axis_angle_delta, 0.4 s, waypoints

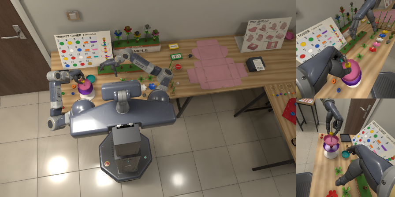R 464 60 233, -32 19 -93, 50 87 0, 96, tips 15 -16 121, 21 110 122, 4 110 123, -12 111 119, -28 108 100. L 428 248 224, -21 -37 -90, -87 50 0, 10, tips 17 -27 125, 16 -61 126, 6 -44 68, -10 -41 60, -22 -41 54. Base. Camera -390 35 1685, 38 -15 -91, -17 -98 8

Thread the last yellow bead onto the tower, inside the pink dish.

right position: 0.0 0.0 0.0; thumb: 0.0 0.0 0.0; index: 0.0 0.0 0.0; middle: 0.0 0.0 0.0; ring: 0.0 -0.1 0.0; little: 0.0 0.0 0.0
left position: 0.0 -0.1 -5.0; rotation: 0.87 -0.48 0.12 0.2; gripper: 0.0; thumb: 0.0 -0.7 -0.2; index: 0.1 0.7 -0.2; middle: 0.0 0.0 0.0; ring: 0.0 0.0 0.0; little: 0.0 0.0 0.0
base: 0.0 0.0 0.0
